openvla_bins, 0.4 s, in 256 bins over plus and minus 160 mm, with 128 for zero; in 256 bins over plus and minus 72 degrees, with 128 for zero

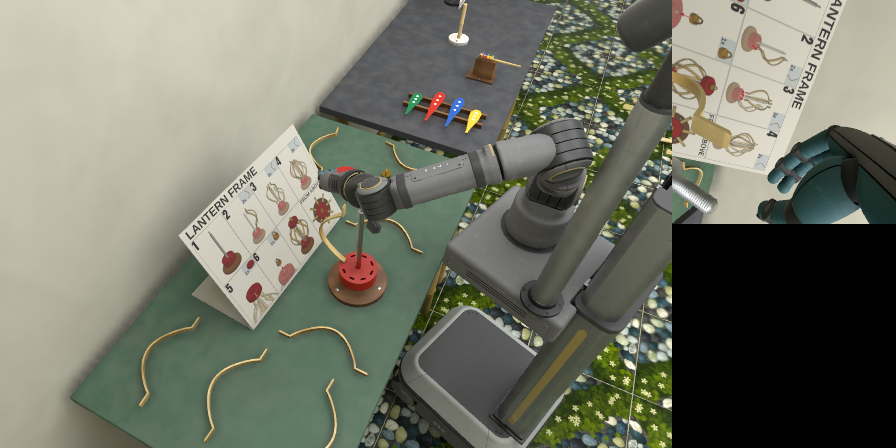R 10 -104 1074, 22 -32 92, -97 -12 19, 16, tips 12 25 105, 19 53 106, 6 53 105. Base. Camera 1066, 0 -64 -77

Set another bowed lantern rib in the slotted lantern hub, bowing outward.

141 93 168 106 118 114 49 128 128 128 128 128 128 128 128 128 128 128 128
